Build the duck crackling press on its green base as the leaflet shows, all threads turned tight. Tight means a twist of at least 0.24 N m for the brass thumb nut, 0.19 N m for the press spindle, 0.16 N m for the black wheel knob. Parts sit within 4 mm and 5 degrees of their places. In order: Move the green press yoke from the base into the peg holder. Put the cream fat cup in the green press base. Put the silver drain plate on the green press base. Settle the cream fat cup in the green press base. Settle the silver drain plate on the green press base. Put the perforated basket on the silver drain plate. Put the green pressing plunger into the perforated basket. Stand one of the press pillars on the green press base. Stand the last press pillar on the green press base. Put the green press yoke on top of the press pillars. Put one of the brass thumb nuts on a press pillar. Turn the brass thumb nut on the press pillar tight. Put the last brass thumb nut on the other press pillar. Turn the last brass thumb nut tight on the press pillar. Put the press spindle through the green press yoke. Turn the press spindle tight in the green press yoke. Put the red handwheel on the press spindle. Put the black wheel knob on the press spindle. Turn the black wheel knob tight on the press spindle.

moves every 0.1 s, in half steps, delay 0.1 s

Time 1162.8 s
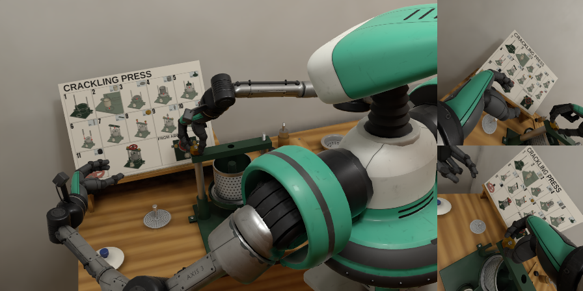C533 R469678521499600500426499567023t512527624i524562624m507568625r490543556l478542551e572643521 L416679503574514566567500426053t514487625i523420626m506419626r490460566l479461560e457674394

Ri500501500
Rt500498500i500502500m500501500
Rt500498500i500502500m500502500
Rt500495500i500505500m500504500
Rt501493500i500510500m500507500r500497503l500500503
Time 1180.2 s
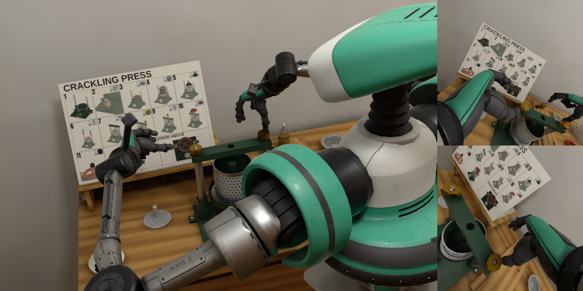C533 R510677544500600500432500573076t507506625i523596626m507596626r490540566l479539560e612646530 L450661507567542561567500426053t514487625i523420626m506419626r490460566l479461560e449652376

R493500471t506490499
R482500474t509493500
R476500482t511497501
R472500493t511501501
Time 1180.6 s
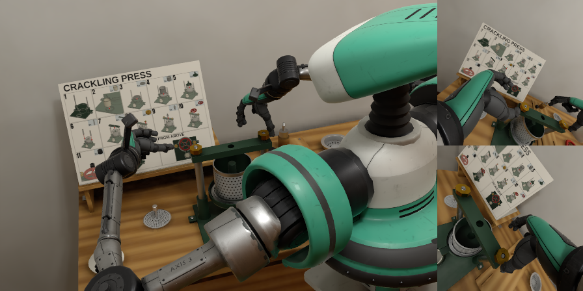C533 R510677539500600500431500573090t506492622i523596626m507596626r490540566l479539560e612645530 L450661507567542561567500426053t514487625i523420626m506419626r490460566l479461560e449652376

R474500506t509505502
R479500518t506508502
R486500524t503509502
R496500528t499511502
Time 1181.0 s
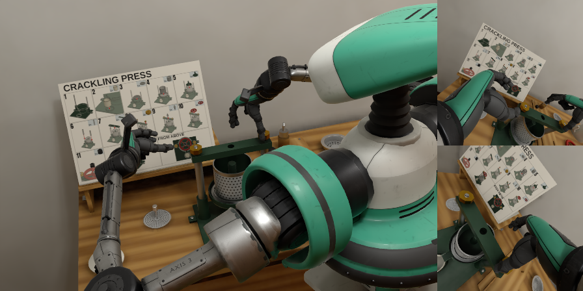C533 R505677539500600500431500573093t519489623i523596626m507596626r490540566l479539560e606645530 L450661506567542561567500426053t514487625i523420626m506419626r490460566l479461560e449652376

R508500530t496511502
R520502525t493509501
R529502521
R534504510
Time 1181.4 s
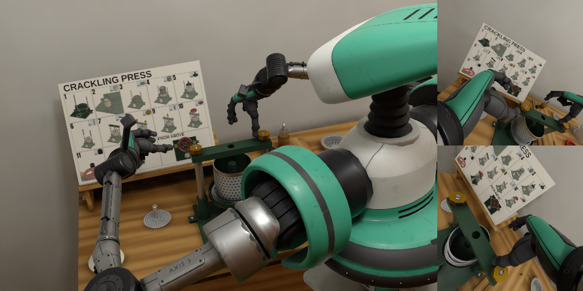C533 R504677544500600500432500573081t528501625i523596626m507596626r490540566l479539560e607645530 L449661506567542561567500426053t514487625i523420626m506419626r490460566l479461560e449652376

R536504497t486495500
R530504483t484489499
R522504473t484481498
R511502465t490476497
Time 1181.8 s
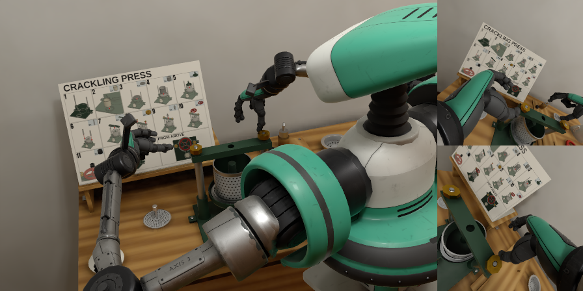C533 R510677545499600500432499573065t516516625i523596626m507596626r490540566l479539560e612645530 L449662507567542561567500426053t514487625i523420626m506419626r490460566l479461560e449652376

R497502464t499479497
R483500472t505485498
R475502484t508497500
R474500497t508505502
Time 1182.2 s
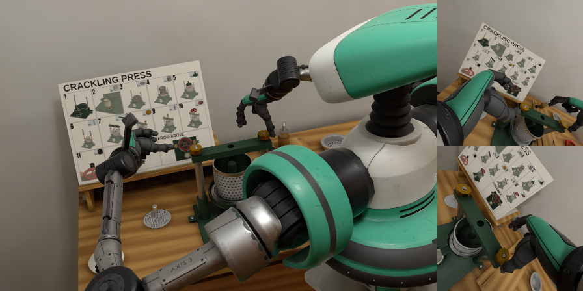C533 R510677539500600500431500573091t506490622i523596626m507596626r490540566l479539560e611646530 L450661507567542561567500426053t514487625i523420626m506419626r490460566l479461560e449652376

R475500507t507508502
R480498519t505510503e483492502
R485500526t502512502
R497500530t499513502
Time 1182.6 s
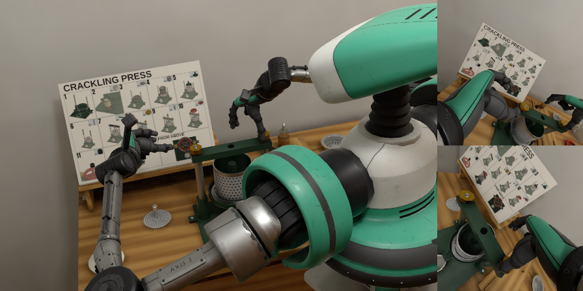C533 R505678539500600500431500573092t517489623i523596626m507596626r490540566l479539560e606646530 L450661506567542561567500426053t514487625i523420626m506419626r490460566l479461560e449652376

R507500532t495512502
R521500528t492509501
R529502521t489505500
R535502508t487499499
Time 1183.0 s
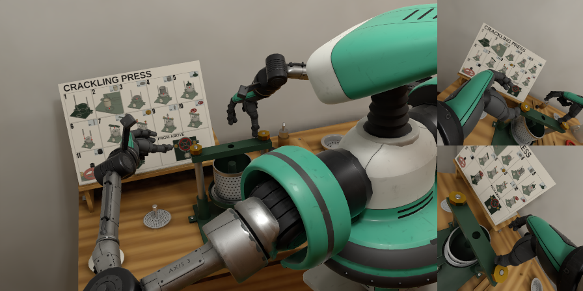C533 R504677544500600500432500573077t524505626i523596626m507596626r490540566l479539560e607645530 L449661506567542561567500426053t514487625i523420626m506419626r490460566l479461560e449652376

R532500495t490492499
R521500491t493488499
R511500492t497484499
Rt501485498
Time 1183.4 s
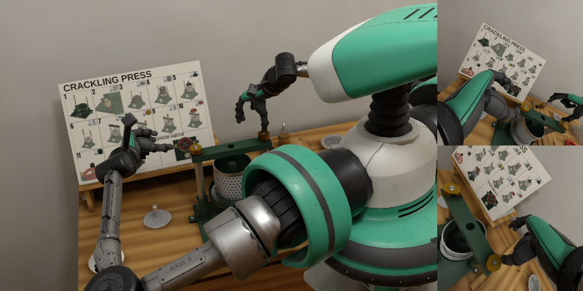C533 R510678545500600500432500573073t509508625i523596626m507596626r490540566l479539560e612645530 L450661507567542561567500426053t514487625i523420626m506419626r490460566l479461560e449652376

Rt504487498
Rt505490498
Rt507492499
Rt508494499
